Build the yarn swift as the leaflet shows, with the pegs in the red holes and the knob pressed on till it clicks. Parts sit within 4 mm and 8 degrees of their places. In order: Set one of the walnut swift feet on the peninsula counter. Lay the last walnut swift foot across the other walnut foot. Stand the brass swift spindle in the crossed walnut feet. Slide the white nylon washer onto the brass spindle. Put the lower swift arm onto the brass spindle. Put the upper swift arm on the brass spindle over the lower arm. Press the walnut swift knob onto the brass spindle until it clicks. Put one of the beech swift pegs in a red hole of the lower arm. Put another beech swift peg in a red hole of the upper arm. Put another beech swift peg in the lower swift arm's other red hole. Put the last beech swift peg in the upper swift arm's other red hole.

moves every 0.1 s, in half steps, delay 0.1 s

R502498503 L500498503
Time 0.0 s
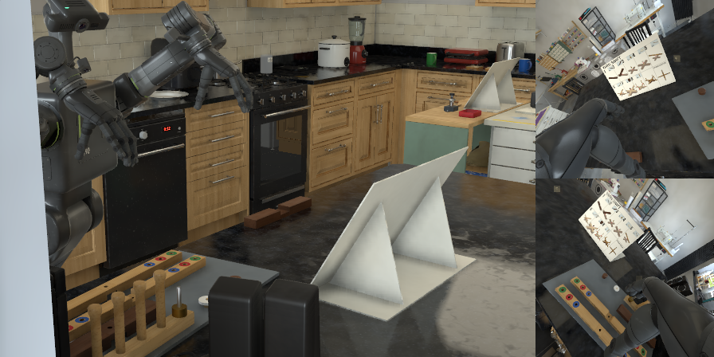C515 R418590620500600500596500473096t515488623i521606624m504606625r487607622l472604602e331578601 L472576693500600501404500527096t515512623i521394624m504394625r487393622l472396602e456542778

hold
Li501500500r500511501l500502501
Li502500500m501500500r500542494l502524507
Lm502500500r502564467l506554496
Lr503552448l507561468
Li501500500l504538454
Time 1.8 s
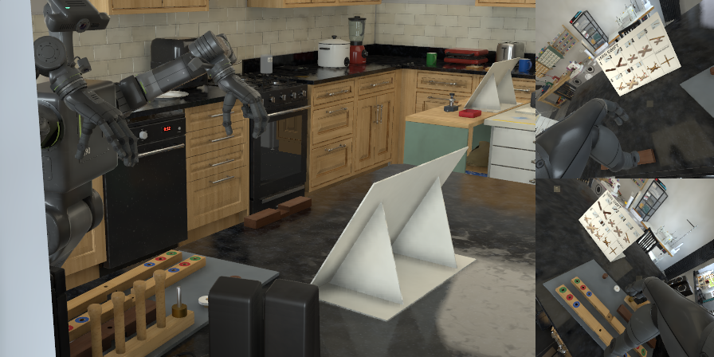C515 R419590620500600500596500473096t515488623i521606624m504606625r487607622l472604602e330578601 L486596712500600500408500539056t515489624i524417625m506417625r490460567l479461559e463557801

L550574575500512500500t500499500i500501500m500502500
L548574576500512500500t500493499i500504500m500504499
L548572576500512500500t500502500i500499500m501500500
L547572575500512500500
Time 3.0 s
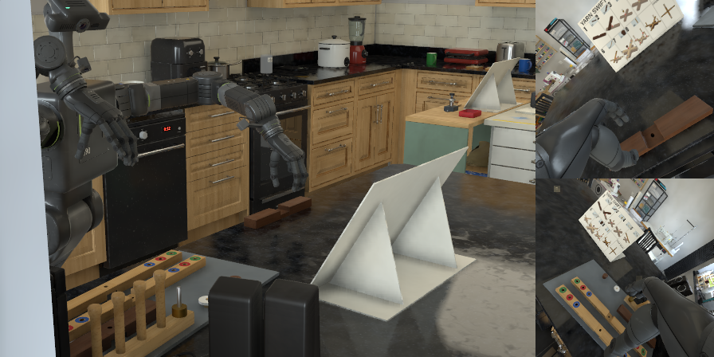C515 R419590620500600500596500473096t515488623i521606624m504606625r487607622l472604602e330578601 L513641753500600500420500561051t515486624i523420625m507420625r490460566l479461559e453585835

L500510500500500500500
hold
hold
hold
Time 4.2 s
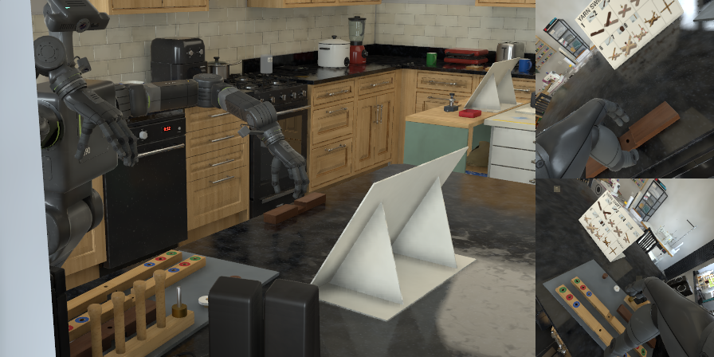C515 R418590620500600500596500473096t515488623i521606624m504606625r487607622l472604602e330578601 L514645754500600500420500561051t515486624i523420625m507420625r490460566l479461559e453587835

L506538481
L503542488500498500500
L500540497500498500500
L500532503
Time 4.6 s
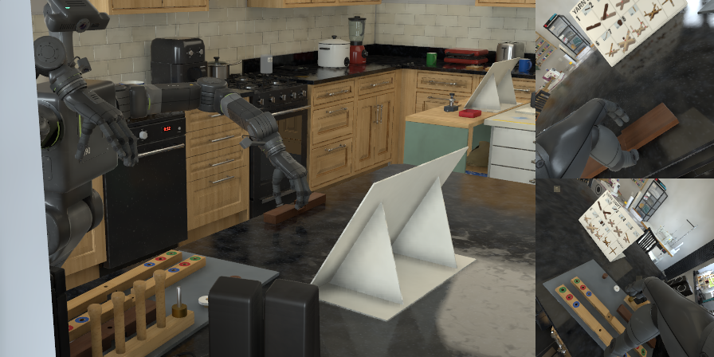C515 R419590620500600500596500473096t515488623i521606624m504606625r487607622l472604602e330578601 L515653750500600500419500558051t515486624i524420625m507420625r490460566l479461559e456590832

L500518503
L500506500
hold
hold
hold
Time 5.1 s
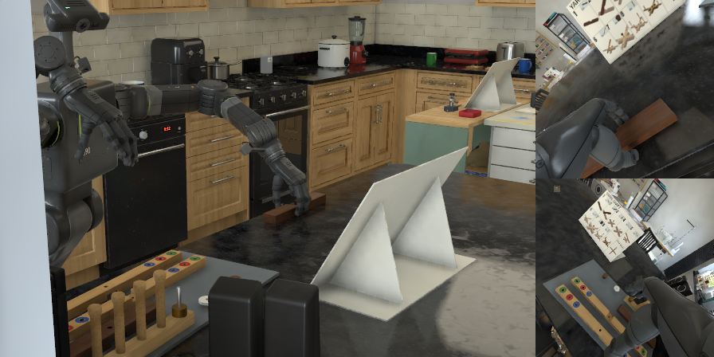C515 R418590620500600500596500473096t515488623i521606624m504606625r487607622l472604602e330578601 L515656750500600500418500558051t515486624i524420625m507420625r490460566l479461559e456592831

Lt500495500i500505500m500505500
hold
Lt500495500i500505500m500505500
Lt500496500i500505500m500505500
Lt500496500i500505500m500505500
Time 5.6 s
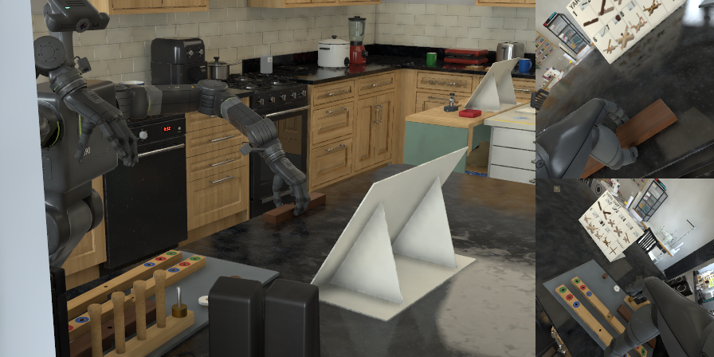C515 R418590620500600500596500473096t515488623i521606624m504606625r487607622l472604602e330578601 L515656750500600500418500558042t515482624i523425625m507425625r490460566l479461559e456592831

Lt500496500i500505500m500505500
Lt500496499i500502499m499502499
Lt501484496i499507498m499507497r500499498l500499498
Lt502472492i499512497m499512495r500500497l500500497
Lt503469491i498514497m500514495r500500497l501500497
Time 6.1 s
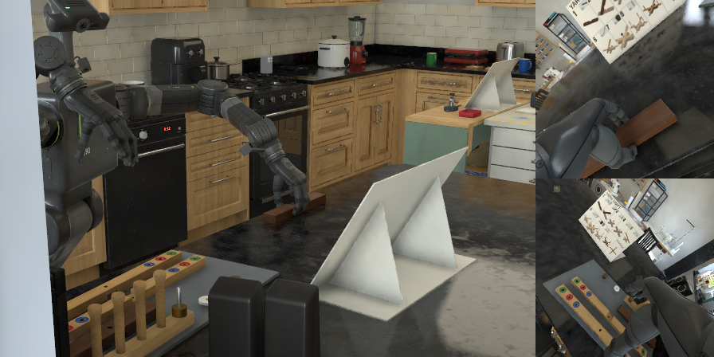C515 R418590620500600500596500473096t515488623i521606624m504606625r487607622l472604602e330578601 L515656750500600500418500558035t515479624i523428625m506428625r490460565l479461558e456592831

L500484500502500499500i498516496m500515495r500500497l501500498
L500460500505500496500t503470490r500500497l501499498e502474499
L495444486506506495500i499516496r500500497l500500498e504470495
L484446465506518495500m499515495r500500497l500500498e511474485
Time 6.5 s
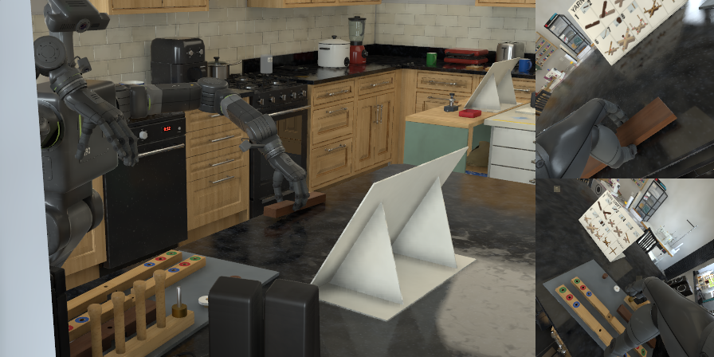C515 R419590620500600500596500473096t515488623i521606624m504606625r487607622l472604602e330578601 L515652750501600502419500558034t515478624i523429625m507428625r490460561l479460555e456590831

Re502502499 L475462442505528496500
L470482428502534499500r500499497l500499498
L468492422500538500500
R501500502 L465500421500540500500
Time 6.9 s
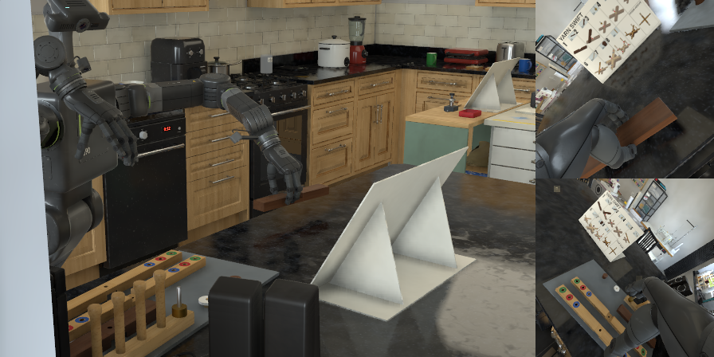C515 R418590620500600500596500473096t515488623i521606624m504606625r487607622l472604602e331578601 L509645738504600504432500573034t515477624i524429625m507428625r491460558l479460553e459586826

L467498420499540498500m499516494r499499499l500499499
L467498420499540498500
L465500421500540500500
L464500420500540500500r500499499l500499499e524502441
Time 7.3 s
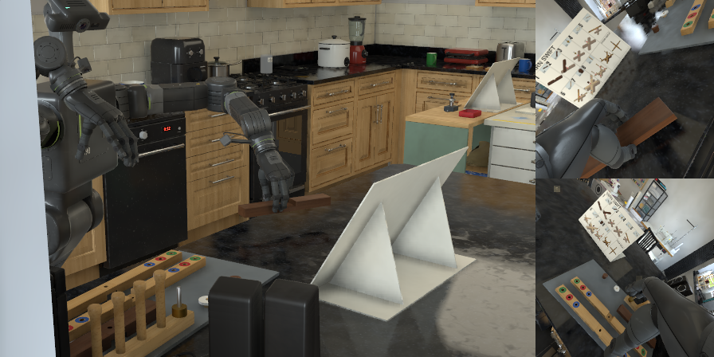C515 R419590620500600500596500473096t515488623i521606624m504606625r487607622l472604602e331578601 L503646721505600503455500589034t515477624i524429625m506428625r490459557l478459552e464587817

Re498498501 L465498421498538501500e521502440
L465498421498538501500e518506440
L466498423499538498500e516512437
L466500423499540498500e516514427
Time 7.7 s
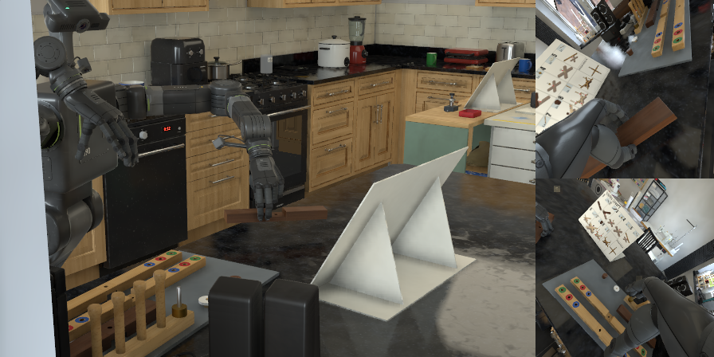C515 R419590620500600500596500473096t515488623i521606624m504606625r487607622l472604602e330578601 L495646705505600501481500598034t515477624i524429625m506428625r490458556l478458551e469588805

L471508432500534500500
L477524448500526500500
L486534471499516498500
L495536489
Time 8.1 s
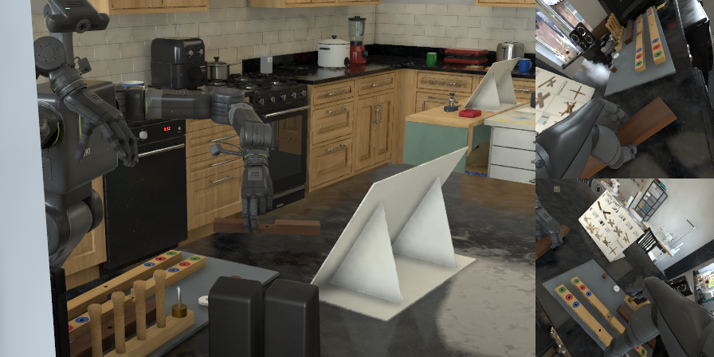C515 R419590620500600500596500473096t515488623i521606624m504606625r487607622l472604602e331578601 L490650692505600500504499600034t515477624i524429625m506428625r490458556l478458551e471592791

L498524501
hold
L500500503
hold
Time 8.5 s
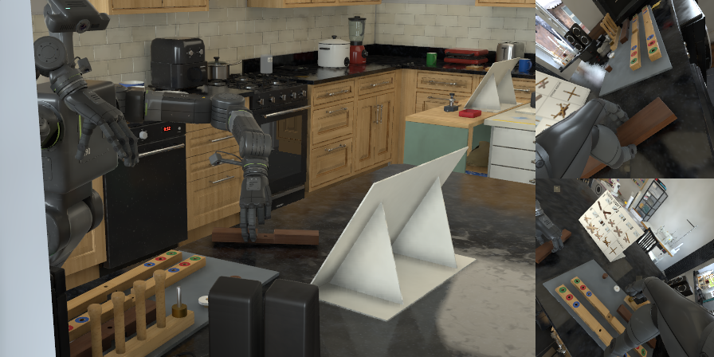C515 R419590620500600500596500473096t515488623i521606624m504606625r487607622l472604602e331578601 L489654691506600500505500600034t515477624i524429625m506428625r490458556l478458551e471596790

hold
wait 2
L498496504
hold
hold
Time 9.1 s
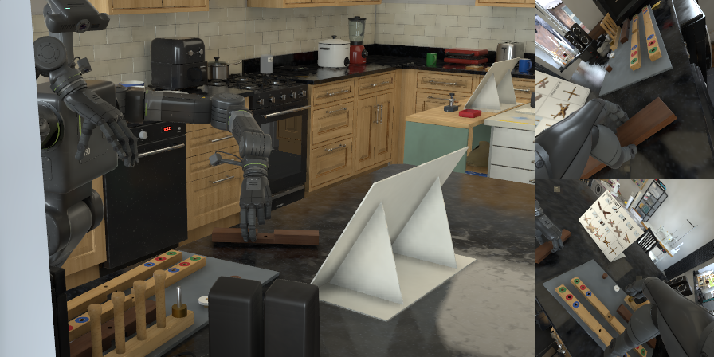C515 R419590620500600500596500473096t515488623i521606624m504606625r487607622l472604602e331578601 L489654691506600500505500600034t515477624i524429625m506428625r490458556l478458551e471596790

hold
L498498504
L497500502498500497500
L497502502
L498506504
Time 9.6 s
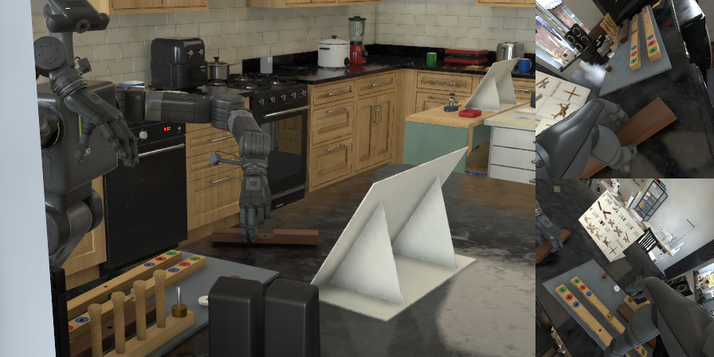C515 R419590620500600500596500473096t515488623i521606624m504606625r487607622l472604602e331578601 L489654691506600499505501600034t515477624i524429625m506428625r490458556l478458551e471596790

L500506503
L500508503
L500506503
L500508503
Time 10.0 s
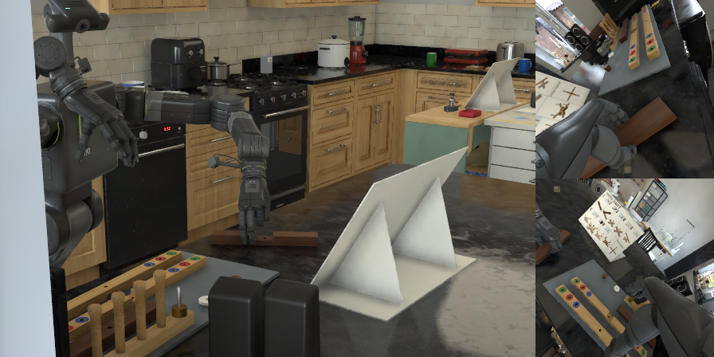C515 R419590620500600500596500473096t515488623i521606624m504606625r487607622l472604602e331578601 L489656691507600499505501600034t515477624i524429625m506428625r490458556l478458551e471597791

hold
L500498503
hold
hold
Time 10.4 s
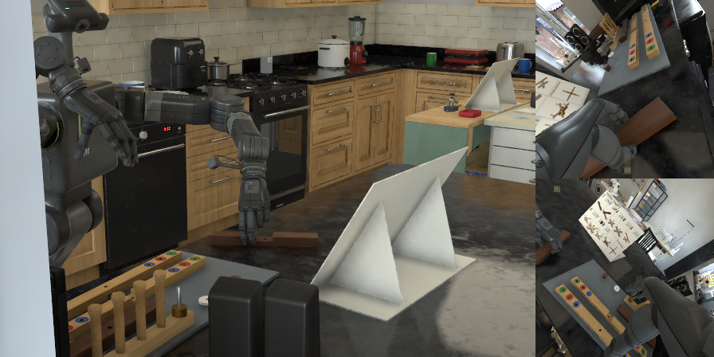C515 R418590620500600500596500473096t515488623i521606624m504606625r487607622l472604602e331578601 L489656691507600499505501600034t515477624i524429625m506428625r490458556l478458551e471597791

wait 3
Lt501475493i498514497m500514495r500499500
Lt500489498i499506499m500506498
Lt500501500i500499500m500499500r500501500
Lt500501500r500501500
Lt500501500i500498500m500498500
Lt500501500i500498500m500498500
Lt500504500i500496500m500496500
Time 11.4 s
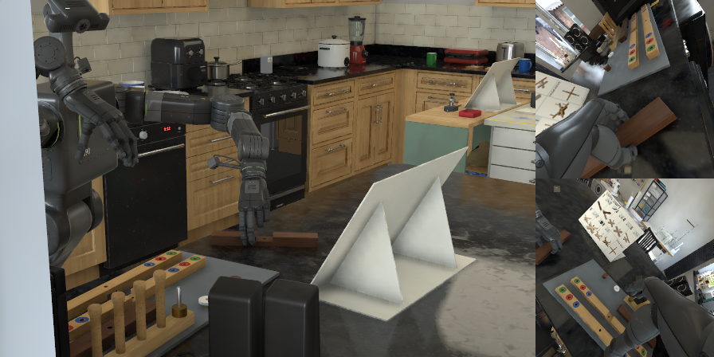C515 R419590620500600500596500473096t515488623i521606624m504606625r487607622l472604602e331578601 L489656691507600499505501600039t515480624i524426625m506426625r490458556l478458551e471597791

Lt500507500i500494500m500495500r500502503l500501501
Lt500505500i500496500r500501506l501502505
Lt500502500r500501505l500502504
Ll501502506
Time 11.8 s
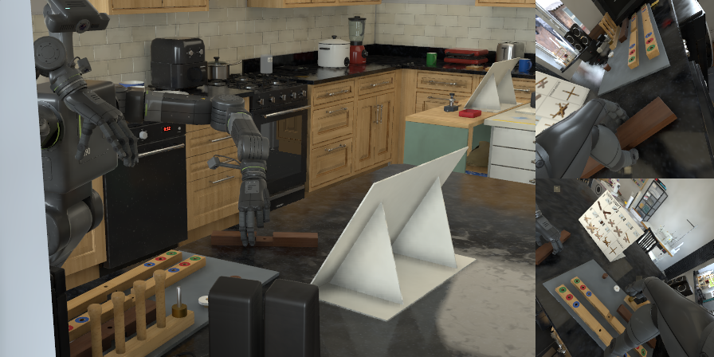C515 R419590620500600500596500473096t515488623i521606624m504606625r487607622l472604602e331578601 L489656691507600499505501600050t515486624i524421625m507421626r490460560l479460554e471597791

Lr500500502
Lr500500502l501500504
Lr500500502l500500502
Lr500500502
Lr500500502
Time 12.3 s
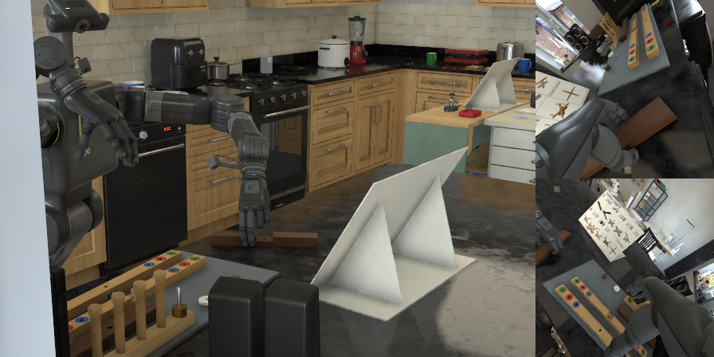C515 R419590620500600500596500473096t515488623i521606624m504606625r487607622l472604602e331578601 L489656691507600499505501600049t515485624i524421625m507421626r490460564l479461559e471597791

Lr500500502
Ri501500500r500495501
Rm501500500r500472499l501485506
Ri502500500m502500500r501440477l505454502
Rr502441452l507437478
Rr505466447l506453454
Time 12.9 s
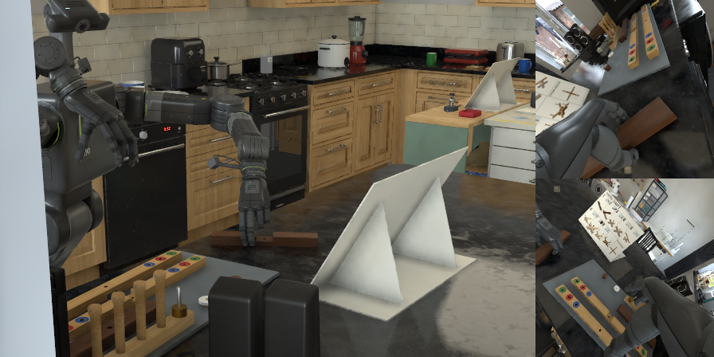C515 R419590620500600500596500473096t515488623i522605624m505606625r485574619l473585609e331578601 L489656691507600499505501600049t515485624i524421625m507421626r490460566l479461559e471597791

Rr503492468l504481457
Rr500500492l500500479
Rr500500498l501500496
R501498502r499500498l501500497
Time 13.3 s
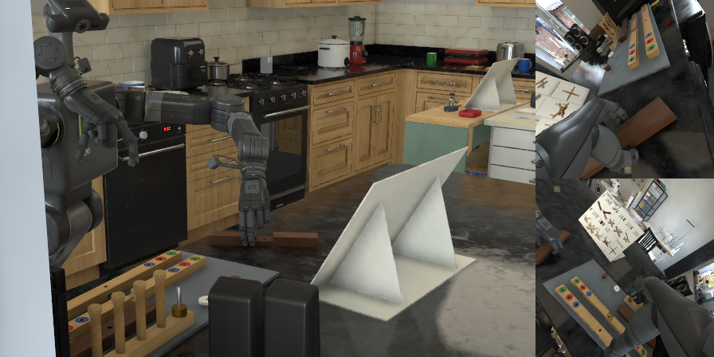C515 R419590620500600500596500473096t515488623i523606624m506606625r491540569l478539562e331578601 L489656691507600499505501600049t515485624i524421625m507421626r490460566l479461559e471597791

R505496494502500499500
R515492479504502495500l500500498e509512496
R527490458505506494500e519520491
R540492436509508491500e528528487
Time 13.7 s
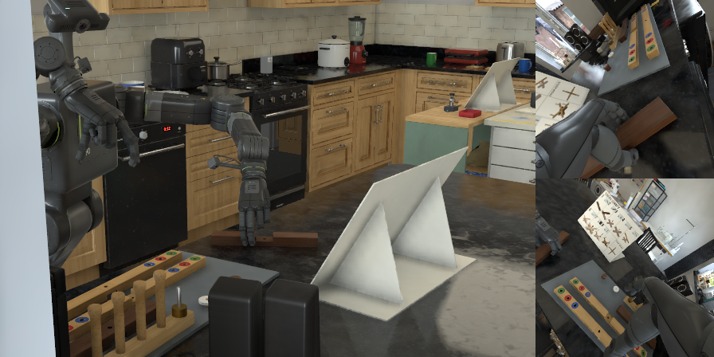C515 R420590618501600501596499472096t515488623i523606624m506606625r490540567l479539560e331579600 L489656691507600499505501600049t515485624i524421625m507421626r490460566l479461559e471597791

R552498418509508491500e535534487
R561502407507510490500e547536486
R565514399505512494500e554536486
R567524395503512498500e562528487 Le500496500
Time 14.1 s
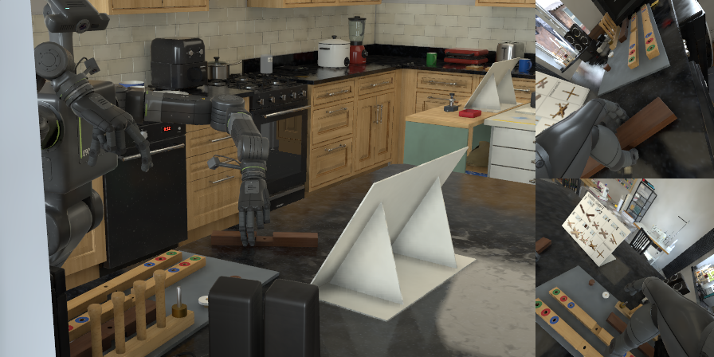C515 R430589602507599508594496467096t515488623i523606624m506606625r490540567l479539560e339586597 L489656691507600499505501600049t515485624i524421625m507421626r490460566l479461559e471597791

R568532396500510503500e566518489
R567534405494510505500e569512492
R562536415491508509500e564504496
R552532425488508511500e560494498
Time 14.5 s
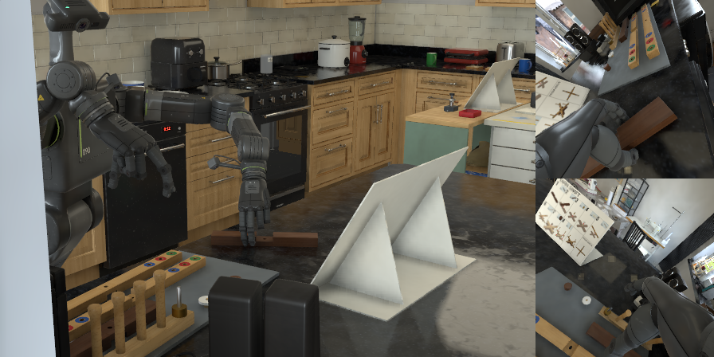C515 R443596581507599509592497460096t515488623i523606624m506606625r490540567l479539560e353591595 L489656691507600499505501600049t515485624i524421625m507421626r490460566l479461559e470596791

R540524439488506511500e553492501
R528516453489506508500e541496502
R518510467490504507500e531494502
R509504481492502503500e516496501
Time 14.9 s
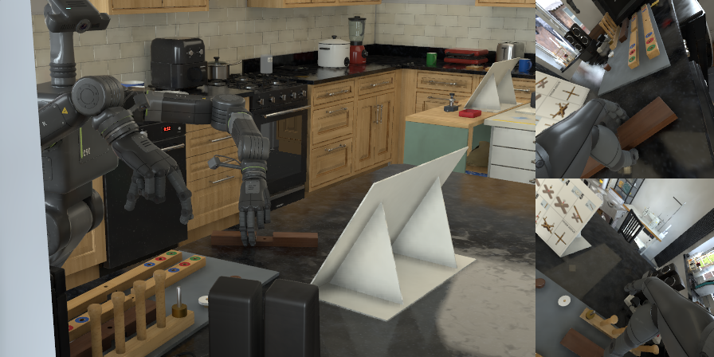C515 R452602567499600502590502456096t515488623i523606624m506606625r490540567l479539560e364589595 L489656691507600499505501600049t515485624i524421625m507421626r490460566l479461559e471597791

R504498495e503496500
hold
hold
hold
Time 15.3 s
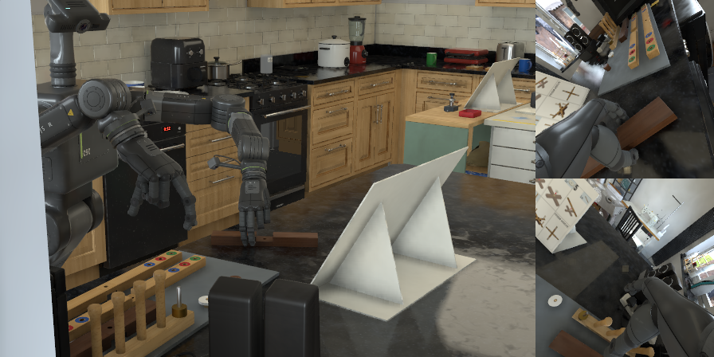C515 R453603564498600499589502455096t515488623i523606624m506606625r490540567l479539560e366589595 L489656691507600499505501600049t515485624i524421625m507421626r490460566l479461559e471597791

hold
hold
R498496504
R497494507
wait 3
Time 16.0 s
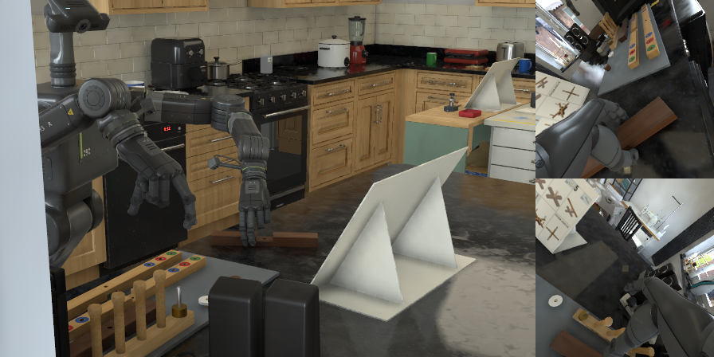C515 R453602564498600499589502455096t515488623i523606624m506606625r490540567l479539560e366589595 L489656691507600499505501600049t515485624i524421625m507421626r490460566l479461559e471597791

R476508490500502500500t500504501i500493501m500496500 L500470503
R449522478t500510501i500487501m500490500 L500444510
R423536462500504500500t500511501i501486501m500488500 L500424537498496501500
R412546457500504497500t500513500i501488500m500488500 L501426569498490501500
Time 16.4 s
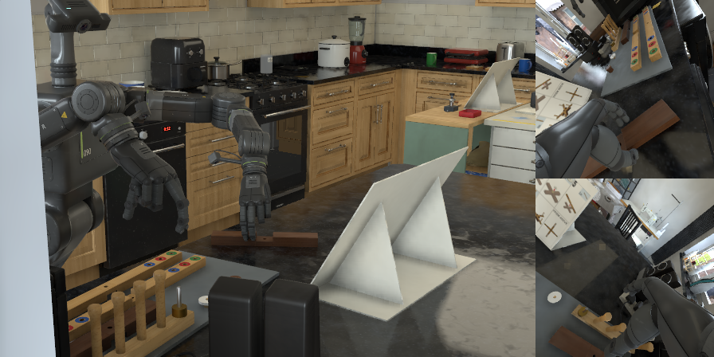C515 R449605562498600499589502454093t515492624i523598625m506602625r490540567l479539560e361589595 L489651692507600499505501600049t515485624i524421625m507421626r490460566l479461559e471594792

R411558459500506497500t500512500i500489500m500488500 L503434596498486501500
R419568463500504497500t500513500i500490500m500488500 L504444608500484503500e475468592
R435582468t500506500i500496500m500489500 L504452611501484504500e468472592
R448596473502502499500t500505500i500497500m500495500 L507452611500484503500e461474590
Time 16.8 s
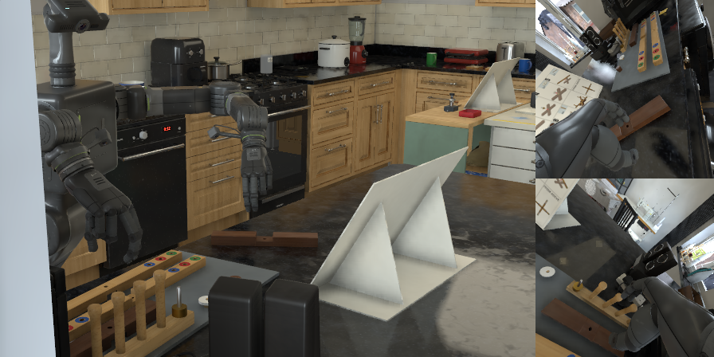C515 R432616553499600500587501452062t515508624i524583626m506586625r490540567l479539560e343589596 L490638708506600498496502600049t515485624i524421625m507421626r490460566l479461559e467588809

R467598485t500502500m500499500l500501500 L505454610500486503500
R483588493t500512499i499493499m500496499r500501498l500501498 L507452609502486503500
R494570499t500501500i500499500m500499500r500500499l501500500 L505452610502484503500
R498544501t500510499i500495499m500494499r500500498l501500499 L504452608500484503500
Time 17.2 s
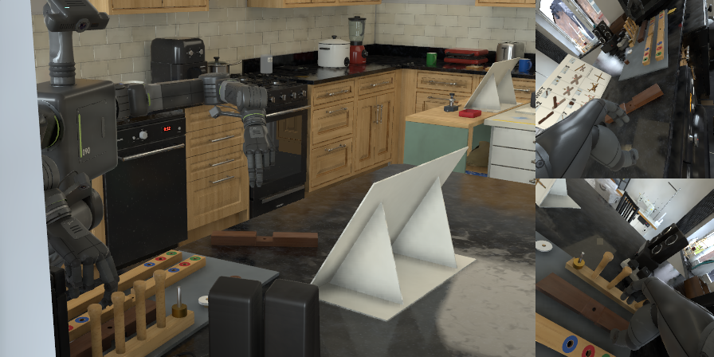C515 R424636549499600501587501451051t515514624i524579625m506581625r490540566l478539560e335587598 L491628731505600499485502599049t515485624i524421625m507421626r490460566l479461559e458584828

R500520503t500496500i500503500m501501500r500500501l500500501 L505452610500484503500
R500506503i500502500 L507452611500484503500
L505452610501484504500e440492556
L505452610502484503500e440494551
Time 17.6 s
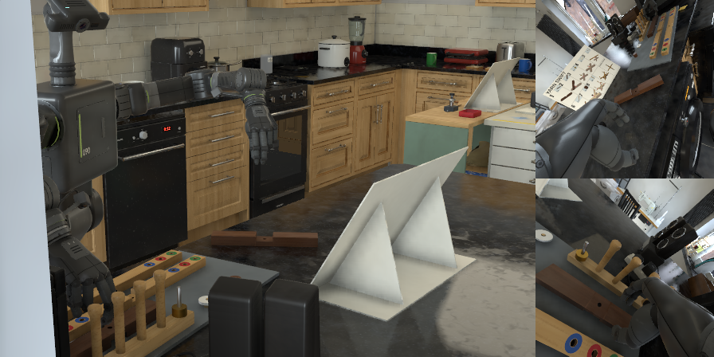C515 R424643549500600500587501451047t515516624i523579625m506579625r490540566l478539560e335587598 L492619753504600499474502596049t515485624i524421625m507421626r490460566l479461559e447583842

L507452609501484502500e445498543
L507454611500484503500e447504539
L507452611500486503500e451500531
L507454609501486504500
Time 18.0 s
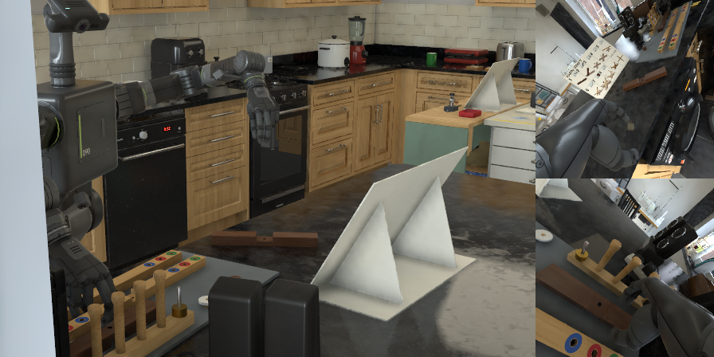C515 R424643549500600500587500451050t515514624i523579625m507580625r490540566l478539560e335587598 L494609775502600499463502593049t515485624i524421625m507421626r490460566l479461559e435583852

L506458597502486503500
L505462585501486502500
L504472564501490502500
L505482544501494502500
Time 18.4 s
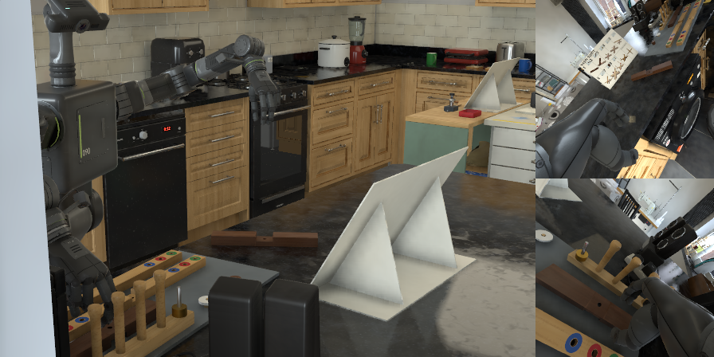C515 R424642549500600500587500451050t515514624i523579625m507580625r490540566l478539560e335587598 L495600795501600499454501589049t515485624i524421625m507421626r490460566l479461559e427583857

L502490520
hold
hold
hold
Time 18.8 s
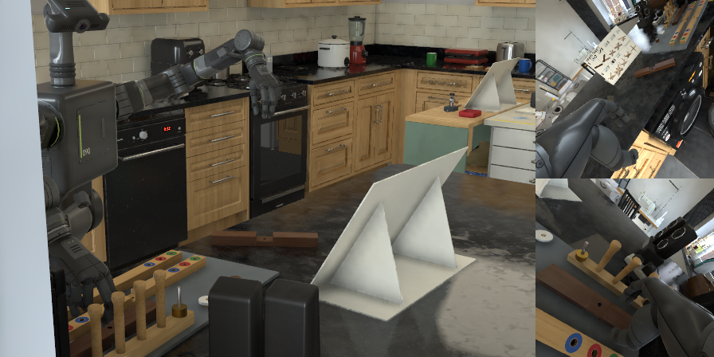C515 R424642549500600500587500451050t515514624i523579625m507580625r490540566l478539560e335587598 L495598801500600500452500587049t515485624i524421625m507421626r490460566l479461559e426584857

hold
L503500500
R503500500 L504502499
R504500499
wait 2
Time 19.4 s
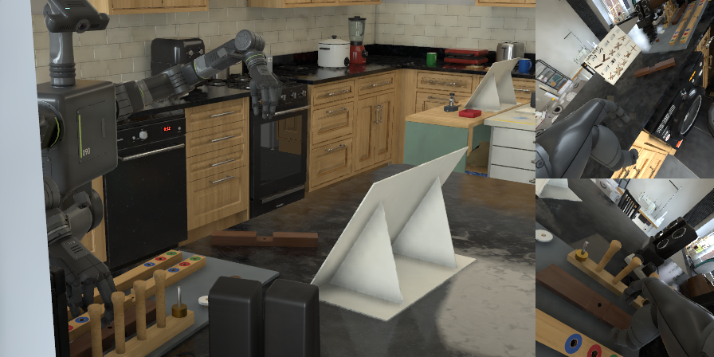C515 R424643549500600500587500451050t515514624i523579625m507580625r490540566l478539560e336587598 L495598801500600500452500587049t515485624i524421625m507421626r490460566l479461559e426584857

R500498500
hold
R502506499
R504522499
R504536499
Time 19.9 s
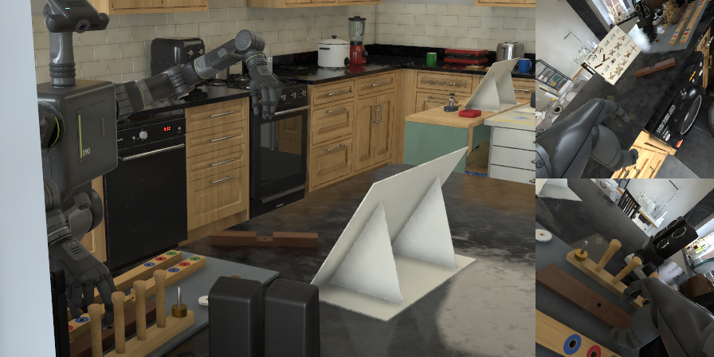C515 R424644549500600500587500451050t515514624i523579625m507580625r490540566l478539560e336587598 L495598801500600500452500587049t515485624i524421625m507421626r490460566l479461559e426584857

R503542500497500500500
R501540502
R501532502
R501522502
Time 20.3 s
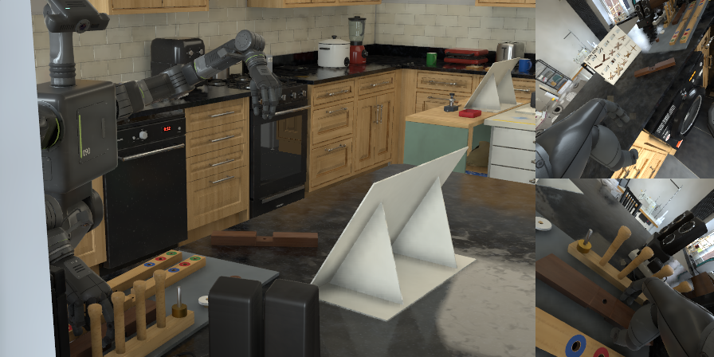C515 R425652549500600499587500451050t515514624i523579625m507580625r490540566l478539560e337588598 L495598801500600500452500587049t515485624i524421625m507421626r490460566l479461559e426584857

hold
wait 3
Rt500503500i500498500m500498500
Rt500505500i500495500m500496500
Rt500505500
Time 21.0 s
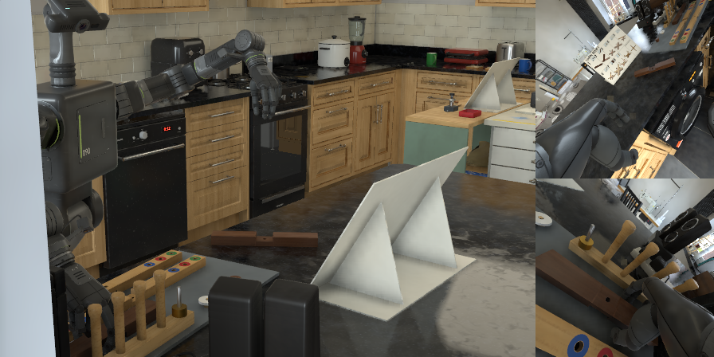C515 R425654549500600499587500451050t515514624i523579625m507579625r490540566l478539560e337589598 L495598801500600500452500587049t515485624i524421625m507421626r490460566l479461559e426584857

Rt500504500i500495500m500496500
Rt500504500i500496500m500496500
Ri500501500m500496500
Rt500503500m500496500
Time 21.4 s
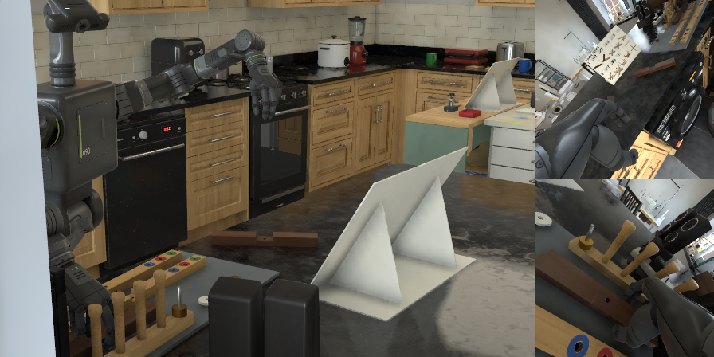C515 R425654549500600499587500451039t515520624i524574625m507574625r490540566l478539560e337589598 L495598801500600500452500587049t515485624i524421625m507421626r490460566l479461559e426584857

Rt500504500i500497500m500499500
Rt501516497i499490499m499493498r500500497l501500498
Rt502527493i499485497m499488496
R500494500502500499500t503529490i499485496m499486495r500500497l501500497
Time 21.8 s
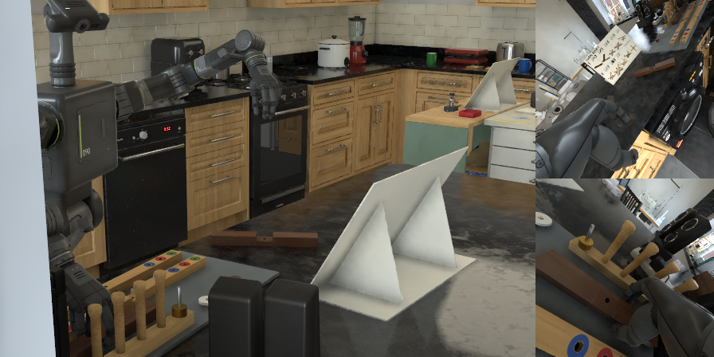C515 R425654549500600499587500451036t515522624i523572625m506573625r490540565l479539559e337589598 L495598801500600500452500587049t515485624i524421625m507421626r490460566l479461559e426584857

R500474500503500498500t503530490i499483496m499484495r500500497l501500497
R502452506508500497500r500500497
R510444535509496496500i498483496r500500497l501500498
R522450568508494497500t503530490r500500497l500500498
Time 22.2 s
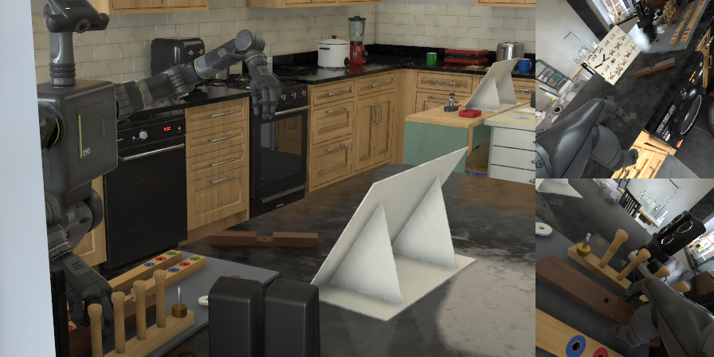C515 R425648550501600503587500451034t515523624i524572626m506572625r490540561l479539556e337588598 L495598800500600500452500587049t515485624i524421625m507421626r490460566l479461559e426584857

R528468593505492496500
R532482605502490499500m500485495r500501497l500500498
R534496609501490502500
R535496610500490500500
